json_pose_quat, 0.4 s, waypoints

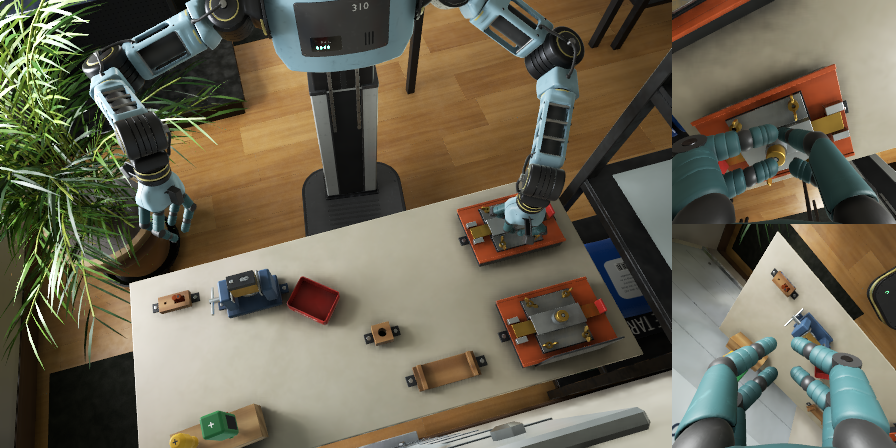R 492 -394 330, 31 -12 -94, -75 58 -32, 14, tips 19 -15 131, 19 15 131, -19 15 131, -19 -15 131. L 486 356 90, 0 0 -100, -24 -97 0, 0, tips 1 0 132, 19 -13 105, -19 -13 105, -19 13 105. Base. Camera 925 -53 1138, -44 -2 -90, 11 99 -7
{"right": {"position": [0.492, -0.394, 0.330], "rotation": [0.111, -0.443, 0.881, -0.125], "gripper": 0.014, "thumb": [0.019, -0.015, 0.131], "index": [0.019, 0.015, 0.131], "middle": [-0.019, 0.015, 0.131], "ring": [-0.019, -0.015, 0.131]}, "left": {"position": [0.486, 0.356, 0.090], "rotation": [0.001, 0.993, -0.122, 0.002], "gripper": 0.000, "thumb": [0.001, 0.000, 0.132], "index": [0.019, -0.013, 0.105], "middle": [-0.019, -0.013, 0.105], "ring": [-0.019, 0.013, 0.105]}, "base": [0.000, 0.000, 0.000]}

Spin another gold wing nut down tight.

{"right": {"index": [0.019, 0.016, 0.131]}, "left": {"position": [0.481, 0.399, 0.090], "rotation": [0.001, 0.957, 0.291, 0.000], "thumb": [0.001, 0.001, 0.132], "index": [0.019, -0.013, 0.106], "middle": [-0.019, -0.013, 0.106], "ring": [-0.019, 0.013, 0.106]}}
